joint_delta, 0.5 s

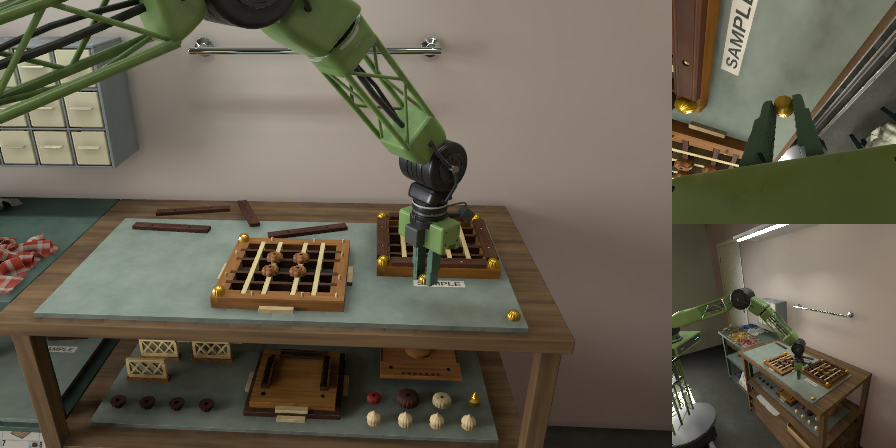R joints 10 68 69 0 42 -3, 1047 -181 65, 1 0 -100, -13 -99 0, 23. Torso joints 816. Base. Camera 274 -727 625, 63 65 -42, 71 -70 -1

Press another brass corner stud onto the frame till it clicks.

R426502482499520535477 B500500500
